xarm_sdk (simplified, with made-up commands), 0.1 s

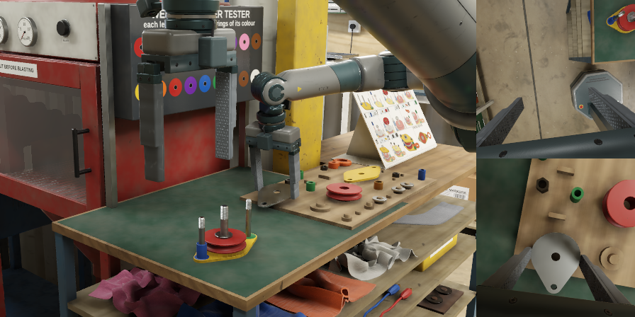R 663 -209 39, 0 -18 -98, -100 2 0, 95. L 409 418 282, 0 0 -100, 0 -100 0, 128. Base. Camera -68 985 474, 56 -79 -25, -81 -58 2
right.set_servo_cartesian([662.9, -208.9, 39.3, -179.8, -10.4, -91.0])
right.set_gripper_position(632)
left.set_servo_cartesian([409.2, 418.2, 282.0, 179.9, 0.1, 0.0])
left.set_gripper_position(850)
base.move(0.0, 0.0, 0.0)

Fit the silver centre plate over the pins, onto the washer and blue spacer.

right.set_servo_cartesian([660.2, -199.2, 90.0, -179.8, -10.1, -91.2])
right.set_gripper_position(569)
left.set_servo_cartesian([408.5, 418.5, 282.2, 180.0, 0.0, 0.0])
base.move(0.0, -0.2, 0.0)
